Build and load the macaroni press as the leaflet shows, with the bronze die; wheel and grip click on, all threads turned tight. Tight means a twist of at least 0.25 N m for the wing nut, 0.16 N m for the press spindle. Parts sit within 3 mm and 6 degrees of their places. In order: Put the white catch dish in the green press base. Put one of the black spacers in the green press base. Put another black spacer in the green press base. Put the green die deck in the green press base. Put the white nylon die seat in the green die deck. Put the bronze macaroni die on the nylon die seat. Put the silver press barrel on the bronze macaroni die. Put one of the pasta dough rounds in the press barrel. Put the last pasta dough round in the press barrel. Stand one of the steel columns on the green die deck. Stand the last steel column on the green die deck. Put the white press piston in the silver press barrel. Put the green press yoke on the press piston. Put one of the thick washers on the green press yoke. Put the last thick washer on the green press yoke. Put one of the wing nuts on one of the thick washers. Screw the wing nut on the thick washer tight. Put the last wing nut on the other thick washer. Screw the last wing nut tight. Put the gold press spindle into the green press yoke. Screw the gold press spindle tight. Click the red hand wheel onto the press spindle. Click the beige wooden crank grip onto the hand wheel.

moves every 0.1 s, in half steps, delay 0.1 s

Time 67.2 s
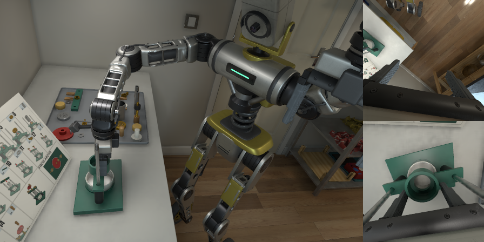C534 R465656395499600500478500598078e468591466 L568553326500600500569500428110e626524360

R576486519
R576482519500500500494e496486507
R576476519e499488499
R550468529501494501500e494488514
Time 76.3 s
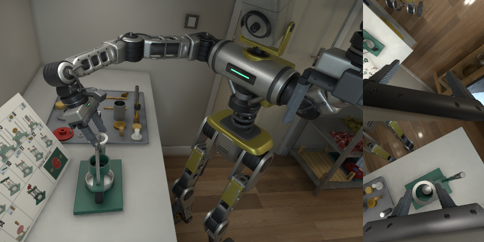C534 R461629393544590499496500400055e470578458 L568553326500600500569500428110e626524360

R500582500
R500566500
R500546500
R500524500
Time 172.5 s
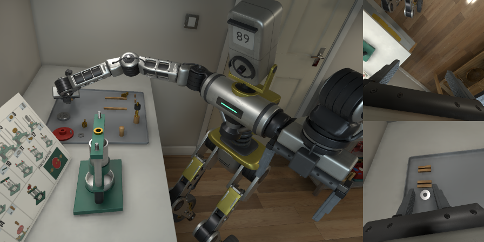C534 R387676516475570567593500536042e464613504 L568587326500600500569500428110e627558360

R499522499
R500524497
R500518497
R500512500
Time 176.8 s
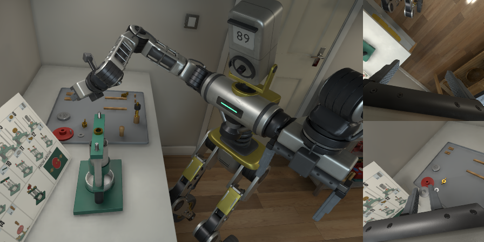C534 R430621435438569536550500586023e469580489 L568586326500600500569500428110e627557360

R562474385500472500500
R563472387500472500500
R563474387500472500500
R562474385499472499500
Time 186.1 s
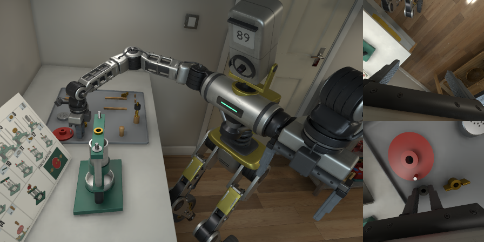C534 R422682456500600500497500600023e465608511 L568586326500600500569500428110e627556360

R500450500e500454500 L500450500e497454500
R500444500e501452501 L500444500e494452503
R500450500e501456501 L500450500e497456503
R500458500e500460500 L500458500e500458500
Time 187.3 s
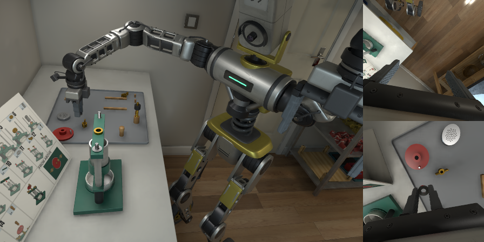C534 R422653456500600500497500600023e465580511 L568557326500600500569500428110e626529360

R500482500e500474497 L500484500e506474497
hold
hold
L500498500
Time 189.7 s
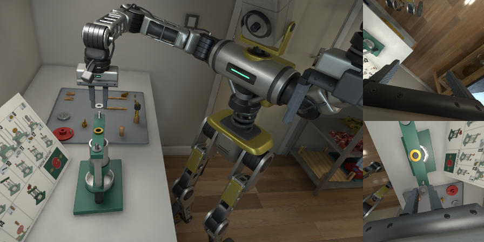C534 R456612412500600500402500479023e465561484 L568553326500600500569500428110e627524360

hold
hold
R499506501
R500514500499500499500
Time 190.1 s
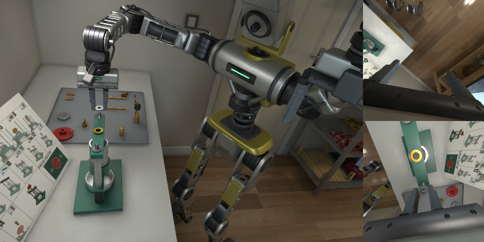C534 R456613412500600500403500477023e465561484 L568553326500600500569500428110e627524360

R500516500
R500516500
R500516500
R500516500
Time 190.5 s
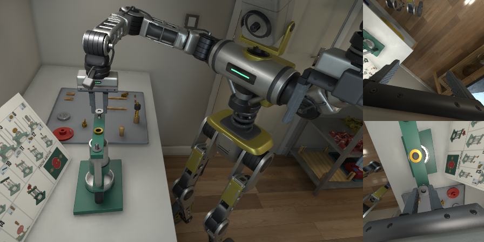C534 R456617412501600499403500477023e464563484 L568553326500600500569500428110e627524360

R500516500
R500514500
R500514500
R500514500
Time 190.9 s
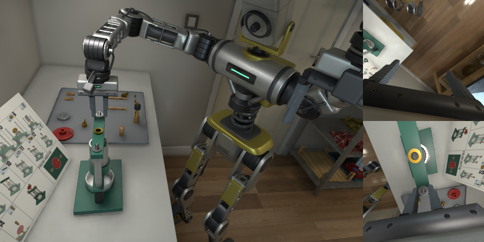C534 R456620412501600499403500477023e464564484 L568553326500600500569500428110e627524360

hold
hold
hold
R500500500500500500512
hold
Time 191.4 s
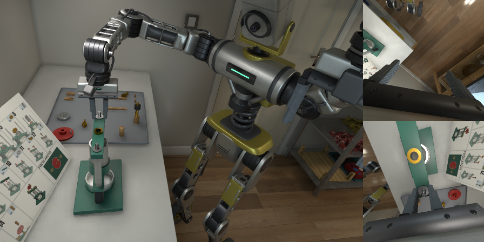C534 R456621412501600499403500477023e464565484 L568553326500600500569500428110e627524360

hold
hold
R499490501e501490501
R499472501e504478504
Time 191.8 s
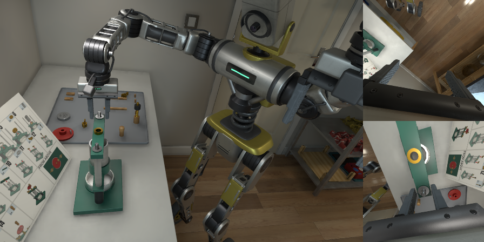C534 R456621412501600499403500477035e464565484 L568553326500600500569500428110e627524360

R488478520500504500500e501488518
R472506549500510500500
R456540575500516500500
R451562588500518500500
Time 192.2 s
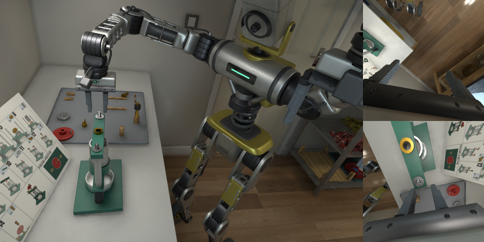C534 R452620419500600499402500482035e464563489 L569553326500600500569500428110e627524360

R450572592500518500503
R449572591500518500500
R449572591500518500500
R447574592501518501500
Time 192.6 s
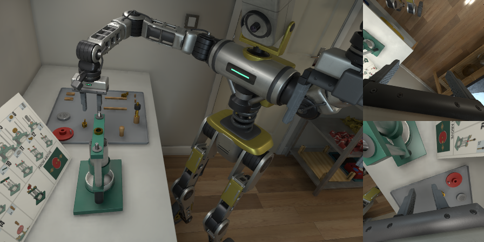C534 R439637441500600499400500497038e465572508 L568553326500600500569500428110e627524360

R447574592501518501500
R449572591500518500500e515516541
R449572591500518500500
R449572591500518500500
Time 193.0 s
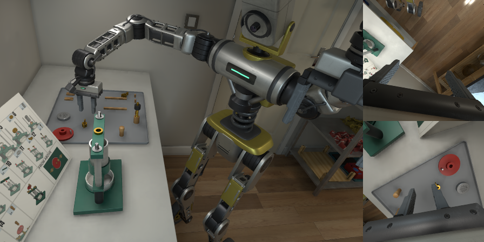C534 R430651458500600499400500509038e467576516 L568553326500600500569500428110e627524360

R459576578500514500500
R469576555500510500500
R482568531501506501500
R493554510
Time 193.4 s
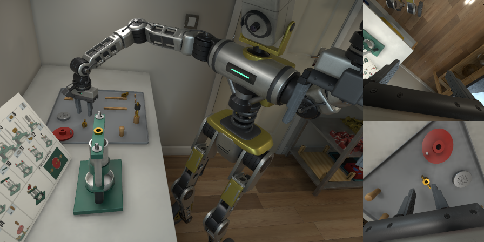C534 R422667473501600500402501519038e468581519 L568553326500600500569500428110e627524360

R499534501
R500514500
hold
hold
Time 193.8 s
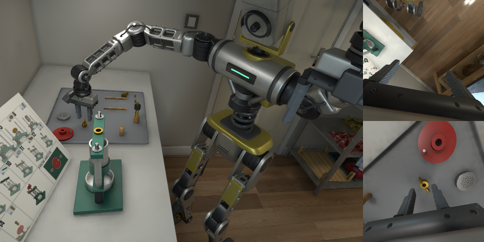C534 R421673474500600500402500519038e468583517 L568553326500600500569500428110e627524360

R499510499500502500500
R497522500500504500500
R499528499
R499528499
R500524500
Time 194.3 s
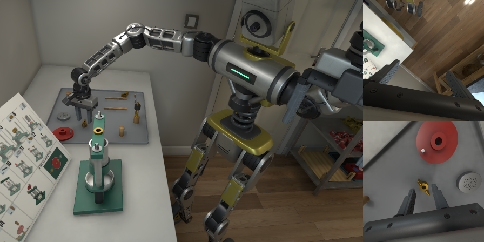C534 R421677473500600500402500521038e467585515 L568553326500600500569500428110e627524360

R500516500
R499508499
hold
R500500500
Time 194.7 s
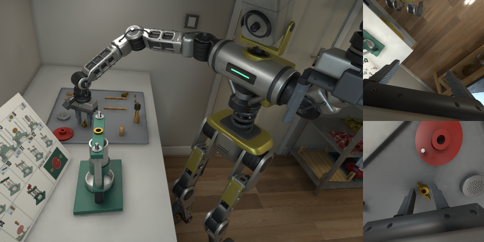C534 R421680473500600500402500521038e467587513 L568553326500600500569500428110e627524360

R501500501500502500493
hold
R500500500500500500493
hold
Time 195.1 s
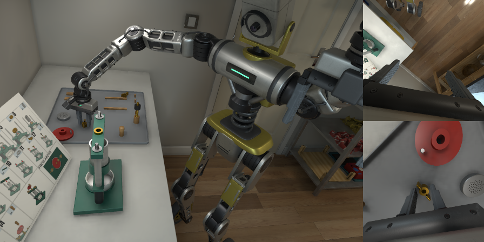C534 R421680473500600500402500522031e467587513 L568553326500600500569500428110e627524360

R500500500500500500493
hold
R500500500500500500493
hold
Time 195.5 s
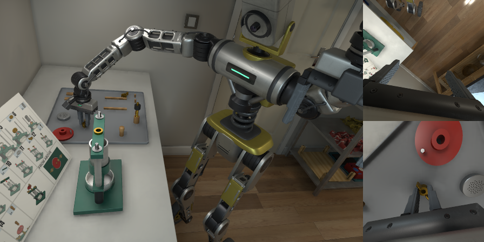C534 R421680473500600500402500521020e467587513 L568553326500600500569500428110e627524360

hold
R500500500500500500504
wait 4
R500482500500498500500
R500460500500496500500
R499430501500496500500
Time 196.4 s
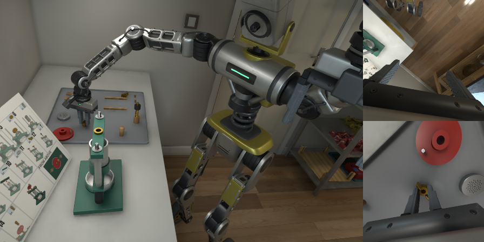C534 R421678473500600500402500520020e467586514 L568553326500600500569500428110e627524360

R500406500
R499388499
R500380500e511462529 Le500500500
R500376500e511464523
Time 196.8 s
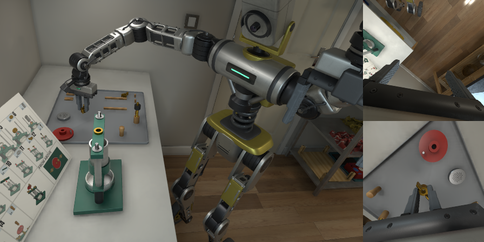C534 R420657473500600500402500519020e469580521 L568553326500600500569500428110e627524360

R502376496e510472519
R509380480500496500500e503474503
R516388462500492500500e495470486
R528406437501486499500
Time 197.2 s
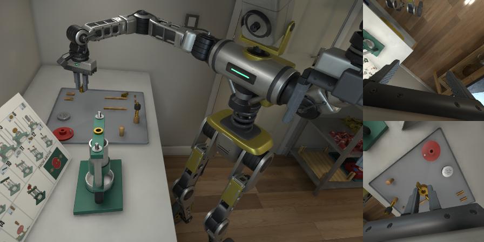C534 R422631471500600499401500517020e471573524 L568553326500600500569500428110e627524360

R537426415501484499500
R545452396500480500500
R549472389500478500500
R550482388500478500500
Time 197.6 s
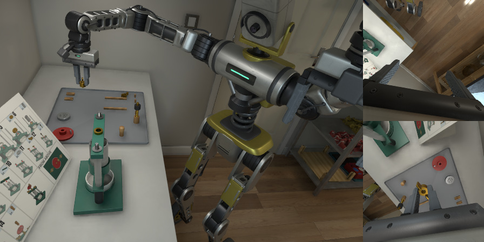C534 R430617452500600500400500504020e468567515 L568553326500600500569500428110e626524360

R550484388499478499500
R549484386499478499500
R549484386500478500500
R551484385499478501500e501482402
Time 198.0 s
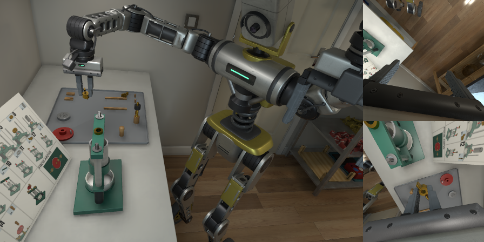C534 R441614428500600500401500488020e464564498 L568553326500600500569500428110e626524360

R552484387499478501500e509480403
R550482388499476499500
R550484388500476500500
R549484386499478501500
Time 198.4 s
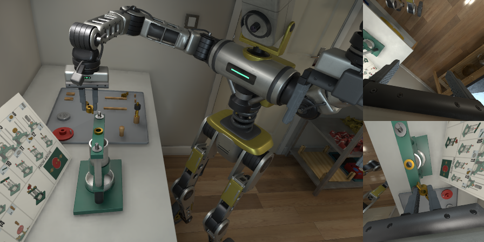C534 R451610404501600500404501471020e466561477 L568553326500600500569500428110e627524360

R549484389499478501500
R546488398497480500500
R540496412500482500500
R524512444
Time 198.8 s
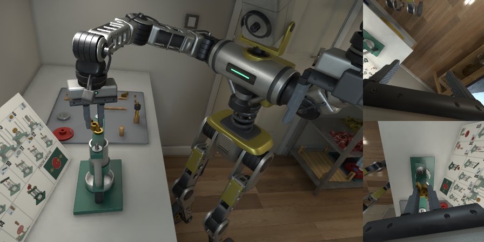C534 R462607381501600500410500457020e475560453 L568553326500600500569500428110e627524360

R509526475499496501500
R499522496
hold
hold
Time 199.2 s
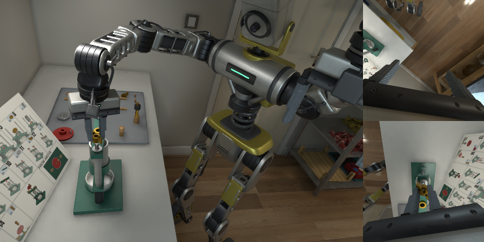C534 R464611376500600500411500454020e480562446 L568553326500600500569500428110e627524360

hold
R501506501501500499500
R503512500
R503514500
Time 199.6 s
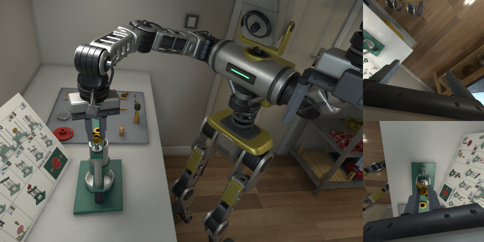C534 R464612376501600500411501454020e480563446 L568553326500600500569500428110e627524360

R500514500
R499514501
R500514500
R500512500
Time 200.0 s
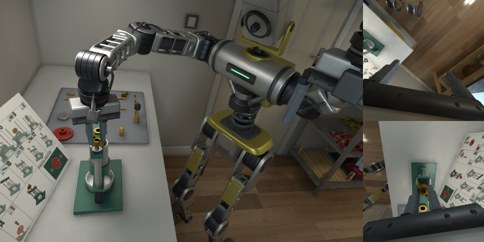C534 R464615376501600500411501454020e479564446 L568553326500600500569500428110e627524360

R500512500500502500500
R500506500500516500500
R501502501500530500500
R501500501500536500500
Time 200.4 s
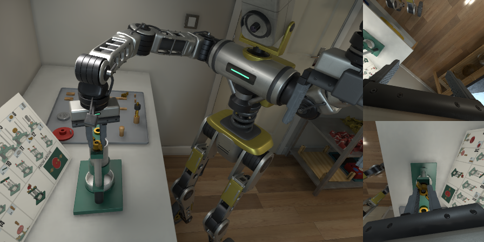C534 R464617375501600500408501461020e479565446 L568553326500600500569500428110e627524360

R501500501500538500500
R501500501500538500500
R501500501500536500500
R501500501500522500500
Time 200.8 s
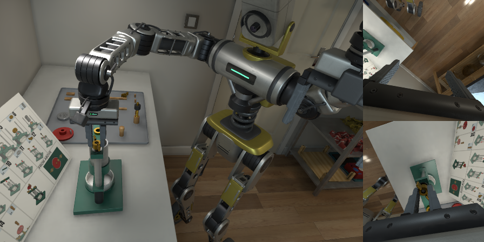C534 R464617375501600500401501487020e479565446 L568553326500600500569500428110e627524360

hold
hold
R501500501500500500540
hold
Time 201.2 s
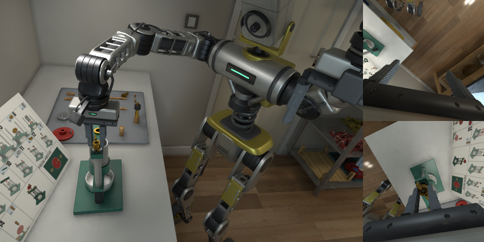C534 R464617375501600500400501493021e479565446 L568553326500600500569500428110e627524360

hold
hold
R500500500500506500500
R500500500500538500500
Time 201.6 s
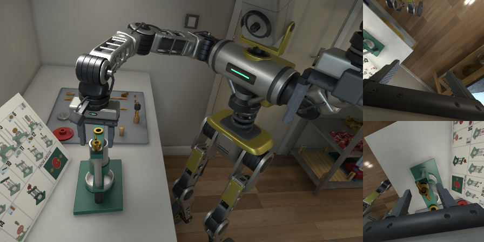C534 R464617376501600500400501494060e479565446 L568553326500600500569500428110e627524360

R500500500500572500500
R500500500500590500500
R500502500500594500500
R499502499500594500500e503490497
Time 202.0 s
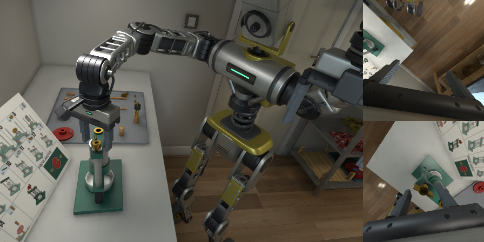C534 R464617376501600500410501544060e479564446 L568553326500600500569500428110e627524360

R499500499500592500500
R500500500500592500500
R500502500500592500500
R500500500500594500500
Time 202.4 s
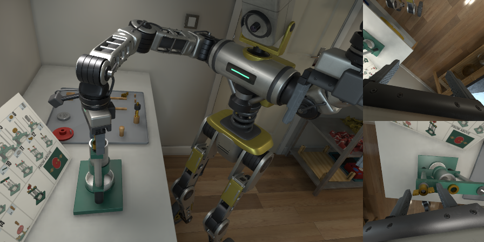C534 R464617376500600499458501591060e479563446 L568553326500600500569500428110e627524360

R500500500500594500500
R500500500503592500500
R500500500503592500500
R501500499500594500500
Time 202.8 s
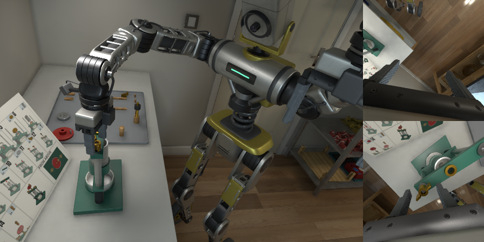C534 R464617376500600500525500597060e479562446 L568553326500600500569500428110e627524360

R501502499500594500500
R500502500500592500500
R501502501500586500492
R506500503500554500500
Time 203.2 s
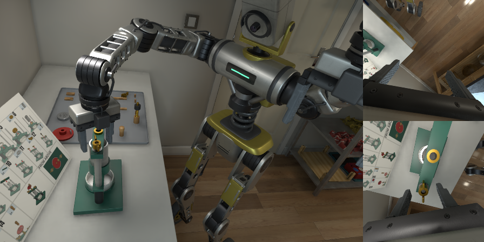C534 R464618375500600500580500560057e480561446 L568553326500600500569500428110e627524360

R510500507500520500500
R502500517500500500500
R492500527500492500500
R492500535500484500500
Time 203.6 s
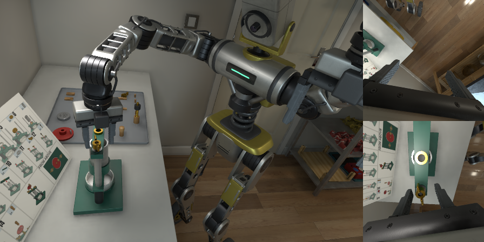C534 R465618378500600500588500547052e478560448 L569553326500600500569500428110e627524360

R502500540500480500500
R515500539500478500500
R525500532500478500500
R531500518501480499500
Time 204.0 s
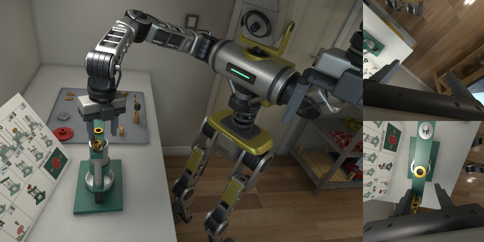C534 R466618386500600500581501559052e474559457 L568553326500600500569500428110e627524360

R535500505501480499500
R539500485501478499500e510494485
R539500468500478500500e519492471
R528500462500480500500e521502464
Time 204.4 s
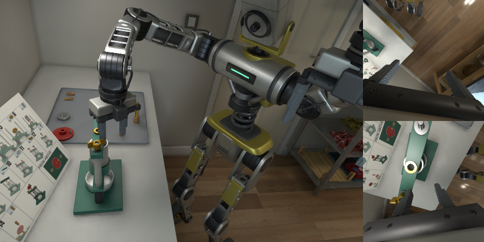C534 R473618385500600500571500571052e473557458 L568553326500600500569500428110e627524360

R512500463500480500500
R489500466500478500500
R477500467499478499500
R468502475499480499500
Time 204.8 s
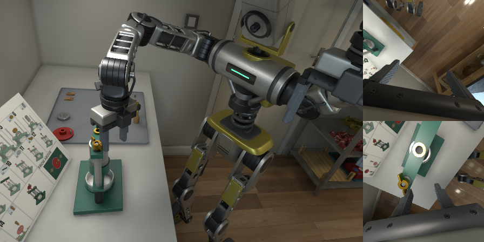C534 R474618378500600501559500581051e477559450 L568553326500600500569500428110e627524360

R461502488500480500500
R450502506499478501500
R444500523499478501500
R448500533500480500500
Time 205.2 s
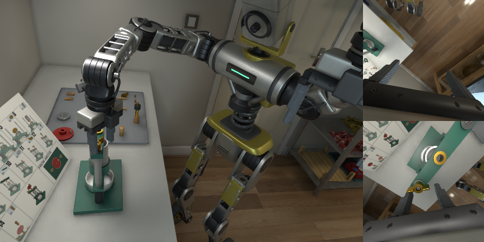C534 R466618377501600500545500589052e479561447 L569553326500600500569500428110e627524360

R462500536500482500500
R485502539500480500500
R502500542501480501500
R513500537501480501500
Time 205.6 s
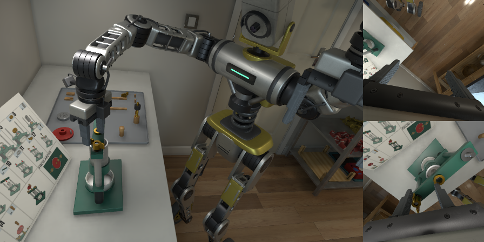C534 R460618385500600500530500596052e473561456 L568553326500600500569500428110e627524360

R521500527500480500500
R537500512500478500500
R547500500500478500500
R546500487501480499500
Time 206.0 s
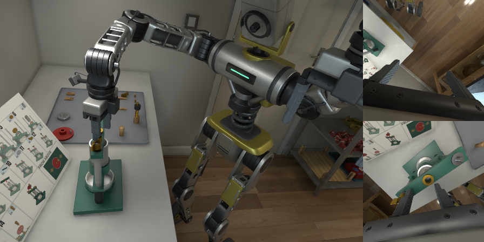C534 R465618389500600500516500599052e471560461 L568553326500600500569500428110e627524360

R536500480501480499500
R518500469500478500500
R502500462500478500500
R490500460499480499500
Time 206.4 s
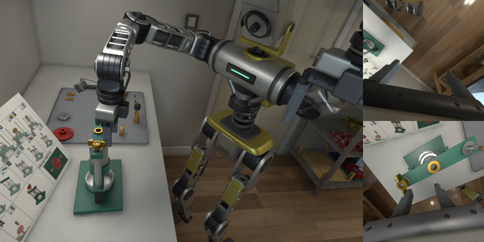C534 R471618384500600500501500600051e473560457 L568553326500600500569500428110e627524360

R480500464499480499500
R460500472500478500500
R445502483500478500500
R442502495499480501500
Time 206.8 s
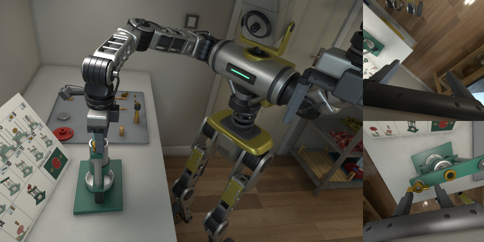C534 R465618378501600501485499599052e477563449 L569553326500600500569500428110e627524360

R449502507499480501500
R463502522500480500500
R472500532500480500500
R485500536499480501500
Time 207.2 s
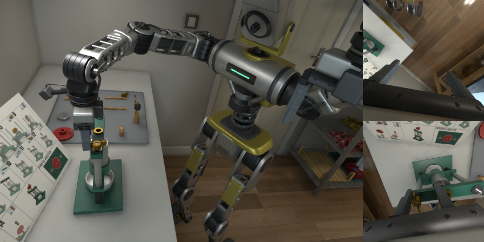C534 R456619380501600500471500596052e478565448 L569553326500600500569500428110e627524360

R496500537500480503500
R519500534501480501500
R536500529501480499500
R542500518501478499500
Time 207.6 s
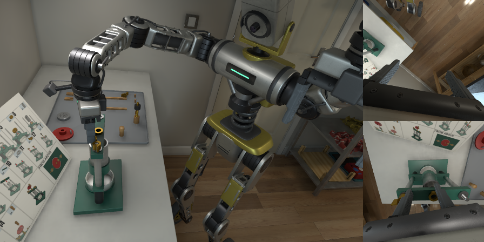C534 R457619387500600500457500590052e472563457 L568553326500600500569500428110e627524360

R541500505500478500500
R534500487500478500500
R529500472500480500500
R518500464500480500500
